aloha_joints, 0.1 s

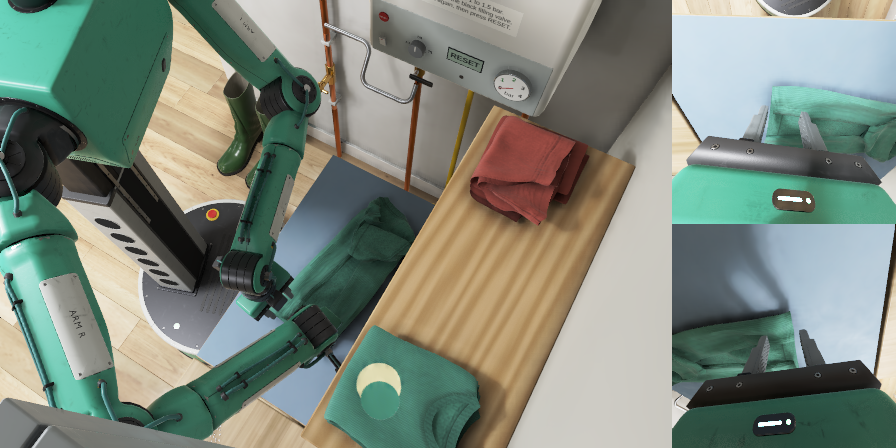R joints 75 54 -115 102 79 -53 -100, 481 -300 953, -7 12 -99, -48 -87 -7, 45. L joints 47 -15 -92 76 39 -90 63, 385 -239 958, 15 3 -99, 47 88 9, 46. Torso joints 888. Base. Camera 645 -533 2142, -14 38 -91, 98 21 -6
[0.821, -0.258, -1.611, 1.322, 0.680, -1.577, 1.104, 0.42, 1.302, 0.943, -2.010, 1.780, 1.387, -0.924, -1.754, 0.41, 0.888, 0.000, 0.000, 0.000]

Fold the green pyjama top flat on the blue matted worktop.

[0.804, -0.282, -1.624, 1.283, 0.664, -1.559, 1.105, 0.42, 1.289, 0.941, -2.010, 1.774, 1.373, -0.904, -1.751, 0.41, 0.888, 0.000, 0.000, 0.000]
